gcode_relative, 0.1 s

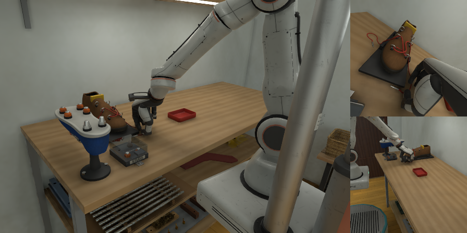R 559 169 -1, 0 0 -100, 100 -6 0, 10, tips 25 45 155, 25 90 157, 9 62 106, -14 57 94, -30 55 84. Base. Camera -253 597 445, 75 -55 -37, -58 -82 4

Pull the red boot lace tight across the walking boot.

G91 G1 X-1.8 Y-0.5 Z2.5 A0.0 B0.0 C0.0 S18.2
M100 (thumb) 0.1 -1.0 0.2
